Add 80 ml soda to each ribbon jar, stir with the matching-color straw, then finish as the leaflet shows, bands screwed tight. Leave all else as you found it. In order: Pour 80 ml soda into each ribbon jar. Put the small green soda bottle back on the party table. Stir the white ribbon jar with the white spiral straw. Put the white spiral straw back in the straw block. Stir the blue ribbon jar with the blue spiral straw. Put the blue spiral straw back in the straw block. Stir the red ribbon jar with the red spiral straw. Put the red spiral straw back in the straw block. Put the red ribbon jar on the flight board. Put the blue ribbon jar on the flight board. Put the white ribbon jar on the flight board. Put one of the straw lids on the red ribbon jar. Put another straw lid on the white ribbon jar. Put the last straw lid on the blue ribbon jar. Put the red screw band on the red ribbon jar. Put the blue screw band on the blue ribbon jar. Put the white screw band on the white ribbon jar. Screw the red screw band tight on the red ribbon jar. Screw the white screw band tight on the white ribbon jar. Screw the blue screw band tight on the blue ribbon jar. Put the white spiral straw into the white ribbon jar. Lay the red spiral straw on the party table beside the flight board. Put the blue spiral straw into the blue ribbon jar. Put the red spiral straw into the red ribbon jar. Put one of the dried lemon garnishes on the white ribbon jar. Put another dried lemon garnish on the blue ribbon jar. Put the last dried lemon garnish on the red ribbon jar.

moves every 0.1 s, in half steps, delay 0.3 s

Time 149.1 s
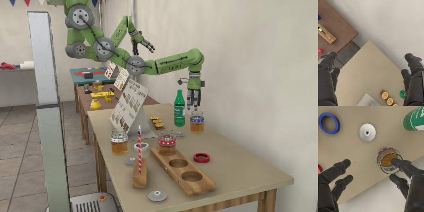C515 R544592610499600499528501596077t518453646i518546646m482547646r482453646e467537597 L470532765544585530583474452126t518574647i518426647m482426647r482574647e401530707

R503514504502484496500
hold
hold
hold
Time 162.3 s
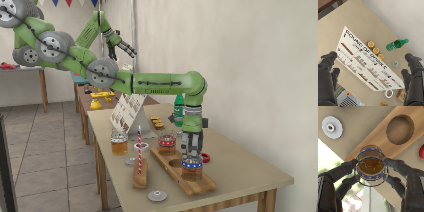C515 R526604482500600500534500594048t519469646i518533646m482532646r482468646e450530482 L445532657544585529583474451126t518574647i518426647m482426647r482574647e376530600

Rt500508498i501488498m501488498r501511498
Rt500499500i500501500m500501500r500499500
Rt500499500i500501500m500501500
Rt500499500i500502500m500502500r500499500
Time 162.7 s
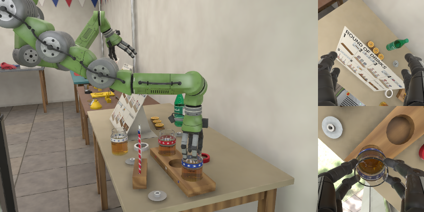C515 R526604482500600500534500594049t518469646i518533646m482533646r482468646e450530482 L445532657544585529583474451126t518574647i518426647m482426647r482574647e376530600

Rt500499500i500502500m500502500r500499500
Rt500495500i500505500m500504500r500495500
Rt500488500i500510500m500511500r500488500
Rt500488500i500510500r500487500
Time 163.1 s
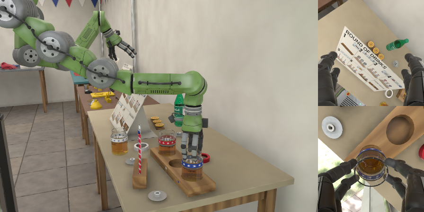C515 R526604482500600500534500594053t519466646i518535647m482535646r482466646e450530482 L445532657544585529583474451126t518574647i518426647m482426647r482574647e376530600

Rt500492500r500492500
hold
hold
hold
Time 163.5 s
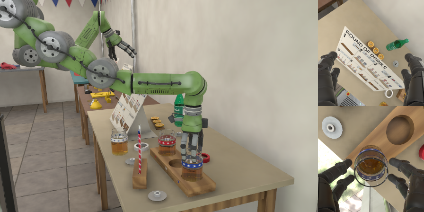C515 R526604482500600500534500594074t519455646i518544647m482544647r482455647e450530482 L445532657544585529583474451126t518574647i518426647m482426647r482574647e376530600

hold
R497496501
R497480501
R494460503
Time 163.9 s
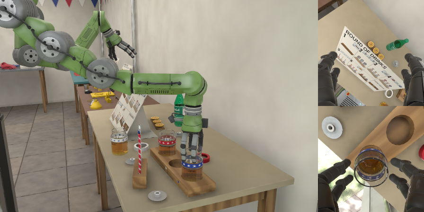C515 R526604482500600500534500594077t519453646i518546647m482546646r482454647e449530482 L445532657544585529583474451126t518574647i518426647m482426647r482574647e376530600

R475454525503502499500
R457460552507504499500
R442468571510506498500
R433474582512506499500
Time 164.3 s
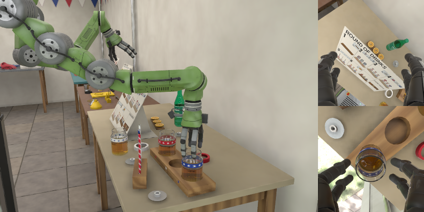C515 R526599483500600500534500594077t519453646i518546647m482546646r482454647e449531482 L445532657544585529583474451126t518574647i518426647m482426647r482574647e376530600

R431480588512506499500
R433480587512506499500
R434480585512504502500
R432480584512504502500
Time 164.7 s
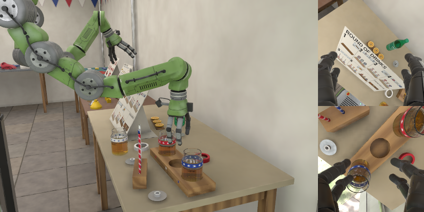C515 R513592499503600507538492592077t519453646i518546647m482546646r482454647e437541486 L445532657544585529583474451126t518574647i518426647m482426647r482574647e376530600

R427486581509504500500
R423492577506500501500
R419502570502496501500
R416510564499494502500
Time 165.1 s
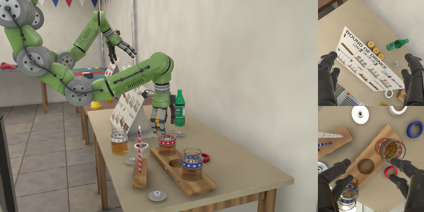C515 R499588518504599515541485590077t519453646i518546647m482546646r482454647e426547491 L445532657544585529583474451126t518574647i518426647m482426647r482574647e376530600

R410518558495492502500
R407522555490488502500
R405526551488490501500
R407524550489492503500
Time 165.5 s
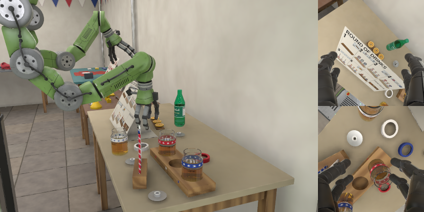C515 R482589533504599515539485591077t519453646i518546647m482546646r482454647e414552495 L445532657544585529583474451126t518574647i518426647m482426647r482574647e376530600

R409520551488496505500
R416514551489502503500
R435510540492504502500
R457506525494502503500
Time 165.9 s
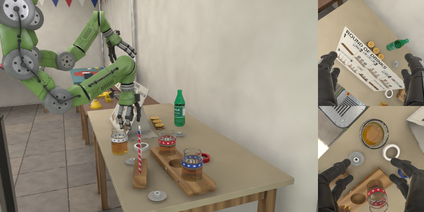C515 R462594545502600506533493594077t519453646i518546647m482546646r482454647e403556496 L445532657544585529583474451126t518574647i518426647m482426647r482574647e376530600

R478502511
hold
hold
hold
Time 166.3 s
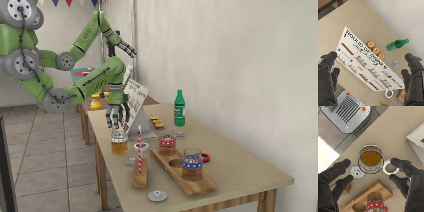C515 R449597552500600500534500594077t519453646i518546647m482546646r482454647e398556499 L445532657544585529583474451126t518574647i518426647m482426647r482574647e376530600

hold
hold
R499500497
R500502496
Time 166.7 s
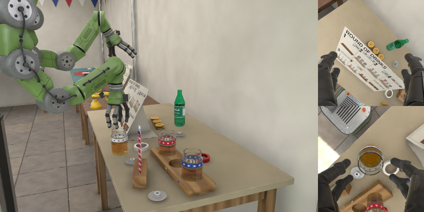C515 R449597552500600500534500594077t519453646i518546647m482546646r482454647e398556499 L445532657544585529583474451126t518574647i518426647m482426647r482574647e376530600

hold
hold
R499498497
hold
